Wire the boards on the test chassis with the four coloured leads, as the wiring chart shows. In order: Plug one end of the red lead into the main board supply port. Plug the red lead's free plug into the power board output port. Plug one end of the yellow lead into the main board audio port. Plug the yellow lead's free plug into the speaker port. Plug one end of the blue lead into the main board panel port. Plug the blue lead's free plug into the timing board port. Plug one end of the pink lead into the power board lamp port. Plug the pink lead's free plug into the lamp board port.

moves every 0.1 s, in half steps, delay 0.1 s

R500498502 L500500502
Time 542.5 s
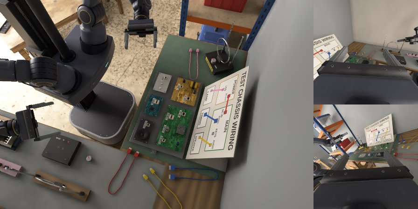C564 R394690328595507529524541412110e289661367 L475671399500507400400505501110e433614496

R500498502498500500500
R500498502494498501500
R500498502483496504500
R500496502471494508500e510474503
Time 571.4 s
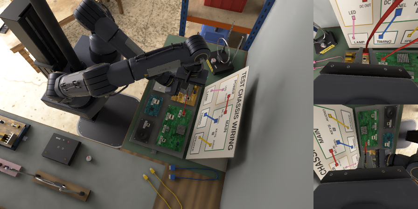C564 R524688354499600493405501532002e449638338 L532722373575566492470523408017e434631402

R526554518 L499572536475502504500
R533564521 L501586533471502506500
R537572524 L507578523475500504500
R537568522 L510562514486500502500
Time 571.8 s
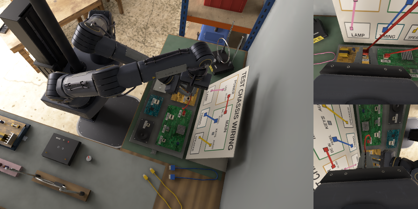C564 R529698357498600493405500531002e455644341 L531735379572566480468507405017e428646389

R537566524 L507544505494500501500
R535568525 L504528501
R527556520 L502512500
R520542513
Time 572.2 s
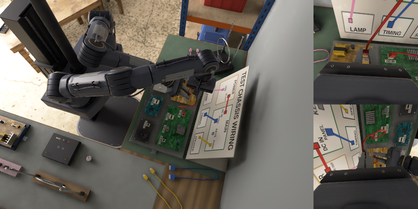C564 R538715363498600493405500532002e462654346 L533745380572566476468500405017e430659383

R513526510
R507516509
R501506504
R500502502
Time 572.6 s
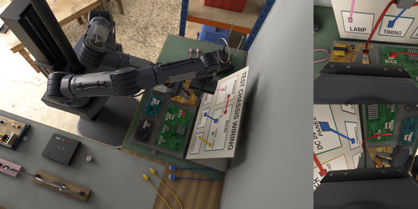C564 R541720364498600493405501532002e465659349 L533745380572566476468500405017e430659382

hold
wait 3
R496498501
hold
hold
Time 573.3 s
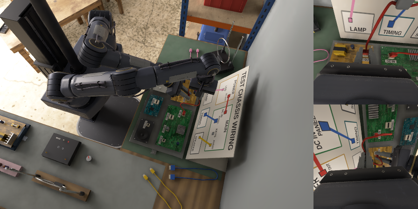C564 R541721364498600493405501532002e466659349 L533745380572566476468500405017e430659382

hold
hold
Le513486508
Le520476513
L500500500
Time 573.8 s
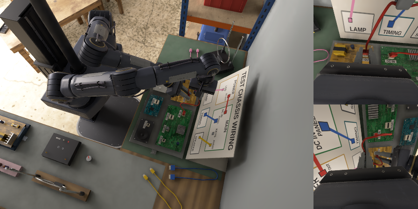C564 R541721364498600493405501532002e465659349 L533745380572566476468500405017e430658383

L502502500e515492506
L502506498e514498502
L502508500e510504499
L500508500
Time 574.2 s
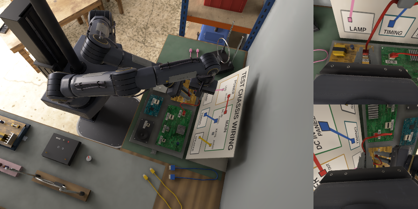C564 R541721364498600493405501532002e465659349 L534746380572566476468500405017e433656384

L500508500
L500512500
R498500500 L500516500
L500520500
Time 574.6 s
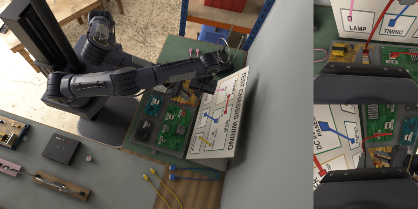C564 R540721365499600493405501532002e465659349 L534747380572565476468500405017e433658384

L500524500
L500522500
L500524500
L500528502e515514496
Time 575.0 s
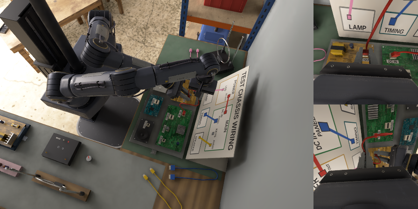C564 R540721364499600493405501532002e465659349 L534749380572565476468500405017e433660383

L500534502e517516496
L500538502e519518497
L500500500502500502500e504494503
Le507484507
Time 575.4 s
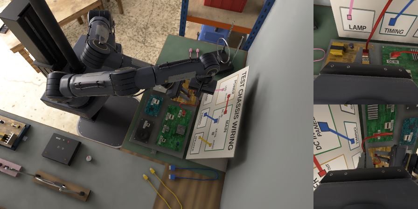C564 R540721364499600493405501532002e466659349 L534749380574563475468500405017e433661382

hold
hold
hold
hold
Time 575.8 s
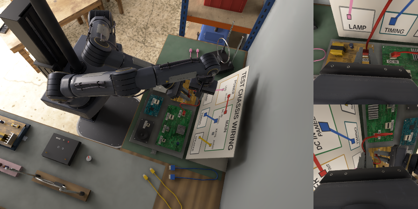C564 R541721364498600493405501532002e465659349 L534749380572565476468500405017e434659383

L500496502502500502500
Le504496503
L500494502
hold
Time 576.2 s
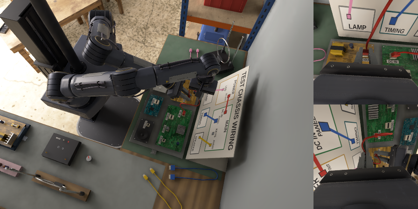C564 R541721364498600493405501532002e465659349 L534749380571566476468500405017e435657384

hold
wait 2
R498500502500500500511 L500494502498500498510
L500494502498500498507
hold
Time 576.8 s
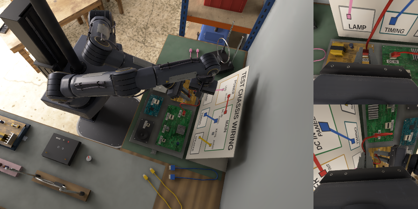C564 R541721364498600493405501532002e465658349 L534749380571566476468500405017e434658384

R498498502
hold
hold
hold
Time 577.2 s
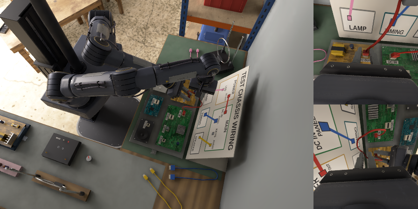C564 R541721364498600493405501532013e465659349 L534748380572565476468500405024e434658384

hold
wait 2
R498470502500500500509 L487490504500500500516e486498498
R497440495 L474482508e470494498
R491412478 L462470513e452494497
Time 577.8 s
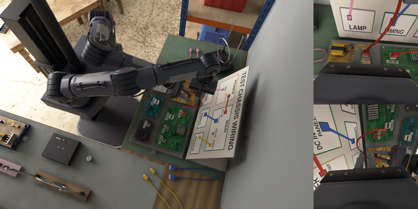C564 R541719364498600493405500532013e465658349 L534748380572565476468500405024e433658383

R485406453498498500500 L453466517e447486502
R479420424494486501500 L449466519502500502500e456466514
R475446397492474501500 L447468518503500507500e472444528
R471472380490470502500 L444470520506500515500e496410554
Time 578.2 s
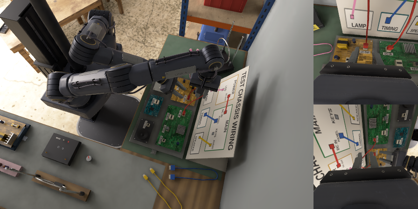C564 R538701355499600491404501528022e462652348 L524741383571566476468500405040e422654384

R469488380488470502500 L442474520507500523500
R469498380488468502500 L441478517508498526500
R470500378488468500500 L438480511508498526500
R470504378488470500500 L438482497508500526500
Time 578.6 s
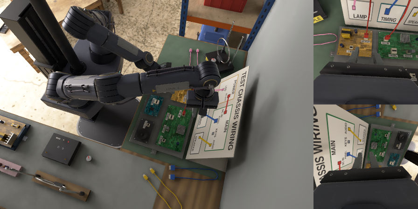C564 R533697329500599483400501505022e454647334 L512736387561576480469500405040e424632400

R470504376488470498500 L440482483508500526500
R473504381488468498500 L448486470508500526500
R471502380488468498500 L451492460508500526500
R471502382488470498500e459504449 L461496462506500517500
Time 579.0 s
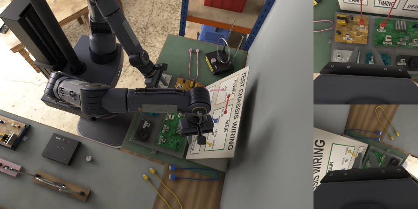C564 R527699302506597476402501482022e445644322 L500733383547587485469500405040e442617426

R469506382488470496500 L470498467
R469516382488470496500 L479500477499500504500
R470530386489470494500 L486502486500500502500
R476554401489470494500
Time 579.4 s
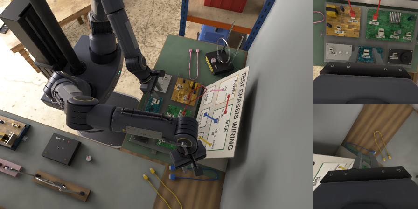C564 R521701276514594470408501460022e436645312 L493732376539591487469500405040e446618427

R478576416489468494500 L496500499
R485598441491468495500
R491606464491472493500
R496616485493478495500e489546466
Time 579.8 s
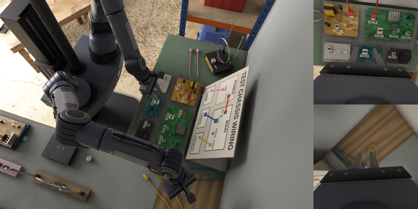C564 R517714259523592468418500442022e429650302 L493732375539591487469500405040e446618426

R499616496494486497500
R500602502
R497580504498498498500
R497556504
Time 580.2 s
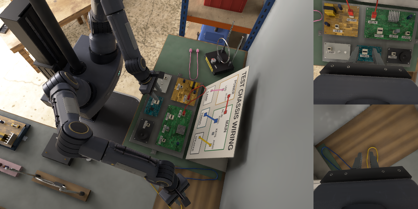C564 R516741255530590467427500432022e429659297 L493732375539591487469500405040e446618426

R498534502
R498514502
hold
hold
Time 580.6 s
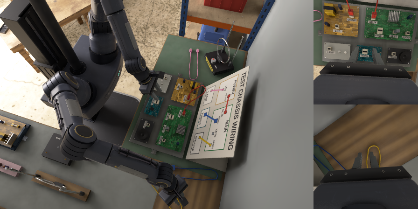C564 R516750256531589467427500431022e430663296 L493732375539591487469500405040e446618426

R500498502
R500498502
R500500502500502500500
R498502500500506500500
R498506498500508500500
R498508498500510500500
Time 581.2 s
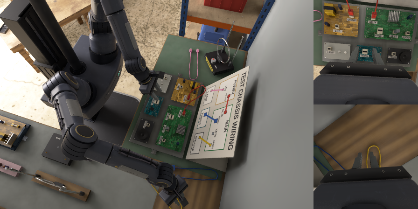C564 R516750255531589467426500433022e431663296 L493732375539591487469500405040e446618426

R498508500500510500500
R498506500500510500500
R498506500500510500500
R498508500500510500500
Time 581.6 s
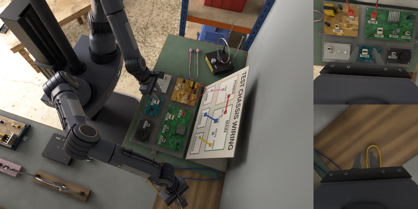C564 R516752255528589465422500437022e433664297 L493732375539591487469500405040e446618426

R498508500498510500500
R498508500498508500500
R500508502500506500500
R498508500
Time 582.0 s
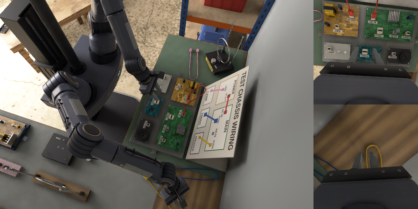C564 R516755254526589463417500444022e435665298 L493732375539591487469500405040e446618426

R498506500
R498506500
R498508502
R498510502
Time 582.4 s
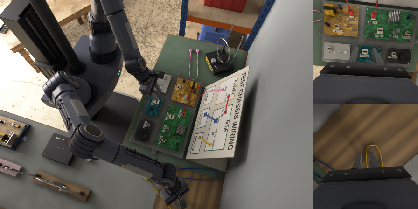C564 R516757254525589463417500445022e435667298 L493732375539591487469500405040e446618426

R500508502
R500498502
hold
hold
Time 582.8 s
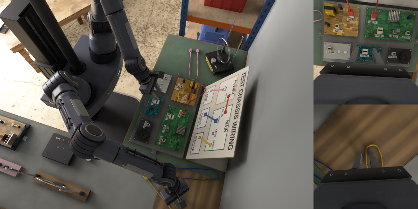C564 R516757254525589462417500445022e436667298 L493732375539591487469500405040e446618426

hold
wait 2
R500498502500500500478
hold
hold
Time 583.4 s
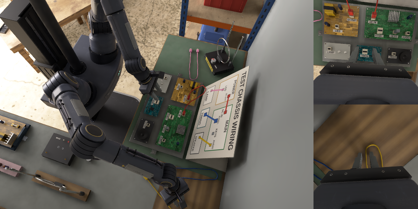C564 R516757254525589463417500445020e436667298 L493732375539591487469500405040e446618426

hold
hold
hold
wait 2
R493478509
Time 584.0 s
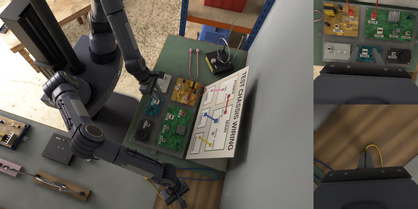C564 R516757254525589463417500445002e436668298 L493732375539591487469500405040e446618426

R486456514
R479432521
R474414526500502500500
R471398532502506500500
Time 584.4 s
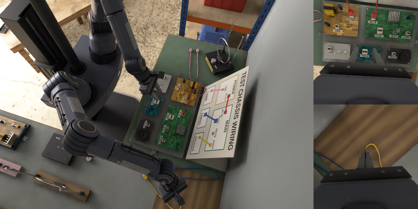C564 R513747257525589462417500445002e432660299 L493732375539591487469500405040e446618426

R469390534506512503500
R466384535510522503500
R464384535513528506500
R462382535513532506500
